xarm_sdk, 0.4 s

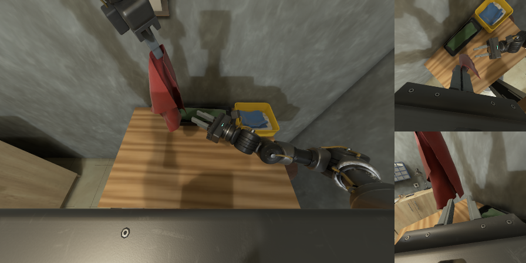R 475 0 200, 51 86 5, 86 -51 0, 30. L 473 100 446, 33 -19 -93, -81 -56 -17, 2. Base. Head 0 55. Camera 122 0 604, 57 0 -82, 0 -100 0
right.set_servo_cartesian([475.1, 0.2, 200.2, -3.2, -87.0, -117.7])
right.set_gripper_position(229)
left.set_servo_cartesian([472.5, 99.6, 445.9, -169.6, -19.8, -59.2])
left.set_gripper_position(15)
base.move(0.0, 0.0, 0.0)
head.move(0.0, 55.1)

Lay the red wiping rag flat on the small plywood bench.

right.set_servo_cartesian([499.3, 38.7, 204.1, -3.1, -87.1, -117.9])
left.set_servo_cartesian([472.7, 100.0, 445.8, -169.6, -19.9, -59.1])
left.set_gripper_position(0)
base.move(0.2, 0.0, 0.0)
